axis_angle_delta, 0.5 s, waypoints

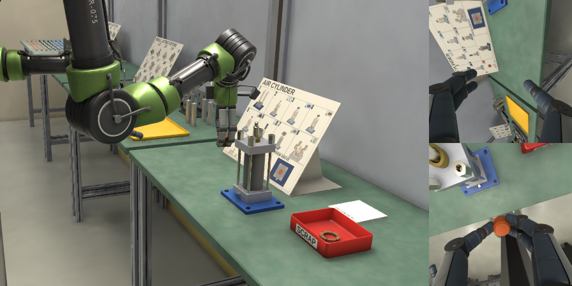R 456 -49 211, 0 0 -100, -23 -97 0, 15, tips 0 -17 144, 12 16 146, -12 16 146. L 362 228 188, 82 14 -56, -58 29 -77, 80, tips 0 49 145, 12 -48 147, -12 -48 147. Base. Camera -93 -1100 569, 43 85 -30, 90 -44 4

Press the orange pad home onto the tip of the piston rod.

right position: 8.6 4.0 6.0; rotation: -0.04 0.05 -1.00 6.4; gripper: 0.2; thumb: 0.0 1.8 -0.7; index: 0.0 -1.7 -0.7; middle: 0.0 -1.8 -0.8
left position: 0.1 0.0 0.0; rotation: 0.81 0.58 -0.01 0.1; gripper: 8.0; thumb: 0.0 0.0 0.0; index: 0.0 0.0 0.0; middle: 0.0 0.0 0.0
base: 0.0 0.0 0.0
